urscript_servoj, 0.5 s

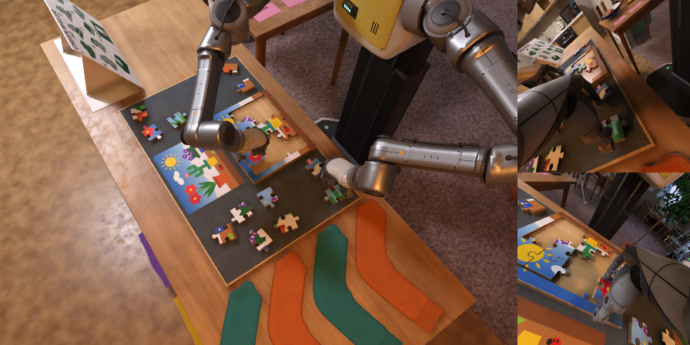R joints 77 8 -88 40 -63 97 47, 548 67 896, -1 -4 -100, -100 5 1, 26, tips 15 21 122, 17 78 124, 7 48 68, -11 46 61. L joints 52 88 -87 135 94 -27 -45, 395 290 886, 1 -1 -100, -5 100 -1, 30, tips 14 -18 122, 16 -83 124, 7 -47 80, -11 -44 71. Torso joints 786. Base. Camera 883 606 1896, -27 -41 -87, -83 56 0
servoj([1.3515, 0.1376, -1.5399, 0.6961, -1.0928, 1.6871, 0.8245]) # right
rq_move(192) # right
set_thumb([0.015, 0.021, 0.122]) # right
set_index([0.017, 0.078, 0.124]) # right
set_middle([0.007, 0.048, 0.068]) # right
set_ring([-0.011, 0.046, 0.061]) # right
servoj([0.9095, 1.5376, -1.5252, 2.3481, 1.6396, -0.4790, -0.7889]) # left
rq_move(181) # left
set_thumb([0.014, -0.018, 0.122]) # left
set_index([0.016, -0.083, 0.124]) # left
set_middle([0.007, -0.047, 0.080]) # left
set_ring([-0.011, -0.044, 0.071]) # left
set_torso([0.786])
set_base([0.000, 0.000, 0.0000])

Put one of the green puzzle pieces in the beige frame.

servoj([1.3540, 0.0733, -1.5474, 0.6171, -1.0933, 1.6860, 0.8010]) # right
rq_move(228) # right
set_thumb([0.016, 0.034, 0.119]) # right
set_index([0.019, 0.065, 0.120]) # right
servoj([0.9021, 1.5280, -1.5038, 2.2709, 1.8442, -0.5605, -1.0646]) # left
rq_move(180) # left
set_thumb([0.015, -0.018, 0.122]) # left
set_index([0.016, -0.083, 0.123]) # left
set_base([0.000, 0.000, 0.0002])
